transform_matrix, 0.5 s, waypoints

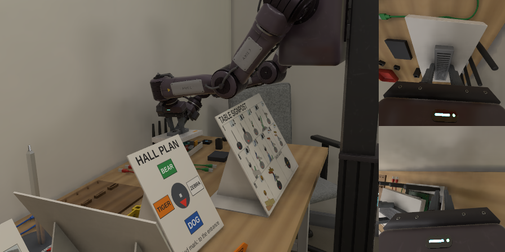R 650 -183 67, 37 52 -78, 27 -86 -44, 10. L 564 -35 109, -3 -34 -94, 100 2 -4, 35. Base. Camera -179 1246 484, 46 -86 -24, -88 -47 -3
right matrix: 0.891 0.270 0.366 0.650 0.047 -0.856 0.515 -0.183 0.452 -0.441 -0.775 0.067; gripper: 0.010
left matrix: -0.031 0.999 -0.032 0.564 0.940 0.019 -0.340 -0.035 -0.339 -0.041 -0.940 0.109; gripper: 0.035
base: 0.000 0.000 0.000

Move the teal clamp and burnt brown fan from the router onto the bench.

right matrix: 0.914 -0.123 0.386 0.611 -0.274 -0.889 0.367 -0.172 0.298 -0.441 -0.847 0.078; gripper: 0.026
left matrix: 0.085 0.979 -0.186 0.563 0.937 -0.142 -0.318 0.064 -0.338 -0.148 -0.930 0.113; gripper: 0.000
